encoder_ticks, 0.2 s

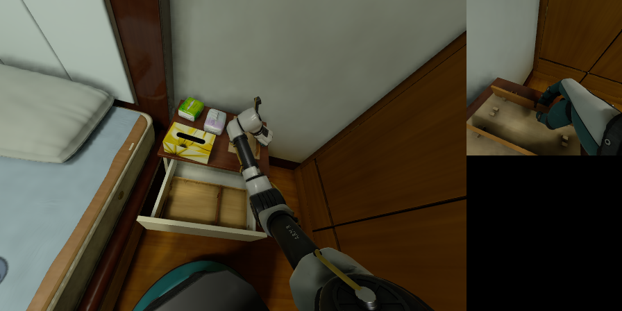R joints 56 24 71 -22 -97 121, 599 -552 221, 33 -25 -91, -60 -80 0, 14, tips 15 32 124, 23 61 125, 6 61 125, -10 40 66, -22 39 60. Torso joints 20. Base. Head -33 31. Camera 300 -53 766, 37 -47 -80, -48 -84 27
2682,2320,2857,1793,946,3429,14,15,32,124,23,61,125,6,61,125,-10,40,66,-22,39,60,20,0,0,2048,1668,2404

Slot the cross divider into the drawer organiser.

2682,2320,2857,1792,945,3428,4,15,37,124,23,56,125,6,56,125,-10,40,66,-21,39,60,20,0,0,2048,1668,2404
